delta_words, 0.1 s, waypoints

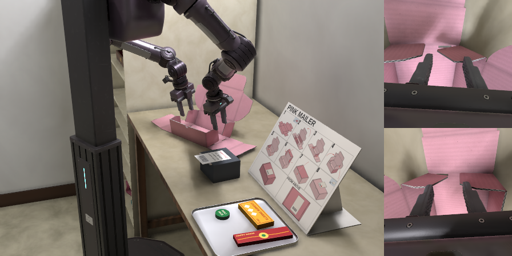R 115 737 1813, 17 97 18, -68 25 -68, 46. L -27 742 1989, 18 97 17, 68 -25 69, 48. Base. Camera 827, 0 38 92, 100 0 0

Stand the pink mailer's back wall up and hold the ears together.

R left 2 down 7 near 3 tipaway 2 tipright 2 open 2 L left 10 down 4 near 9 tipnear 8 tipleft 9 close 1 B500500500
